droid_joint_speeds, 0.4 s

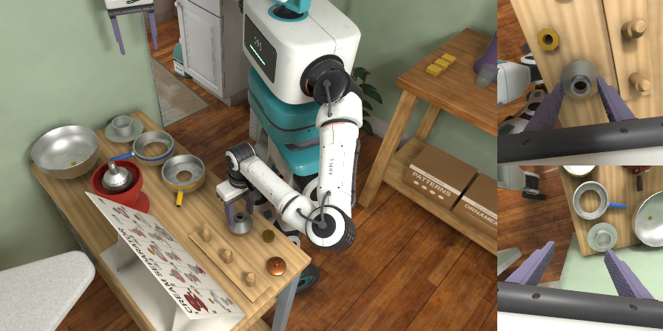R joints 136 56 -121 105 -64 93 133, 420 -300 370, 0 0 -100, 100 -2 0, 90. L joints 46 57 -81 133 -127 86 1, 273 204 57, 0 0 -100, 97 24 0, 60. Torso joints 393. Base. Camera 512 805 1001, -27 -61 -74, -93 37 3

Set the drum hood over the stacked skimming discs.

[0.00, 0.00, 0.00, 0.00, 0.00, 0.00, 0.00, 0.30, 0.00, 0.00, 0.00, -0.01, -0.01, -0.01, 0.00, 0.84, 0.000, 0.000, 0.000, 0.000]
